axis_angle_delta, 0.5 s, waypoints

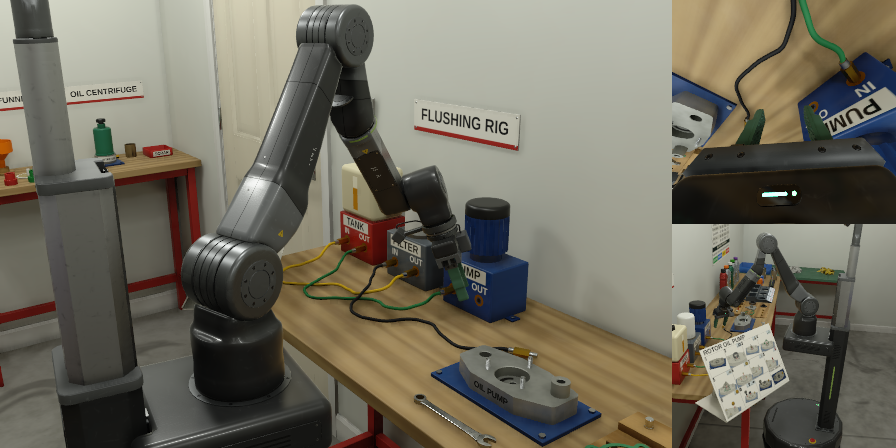R 566 112 91, 28 -19 -94, 57 82 0, 56. Base. Camera -200 -978 651, 39 87 -30, 91 -42 -3

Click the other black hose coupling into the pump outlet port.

position: 2.0 -13.0 -2.5; rotation: -0.01 0.02 -1.00 18.4
base: 0.0 0.0 0.0
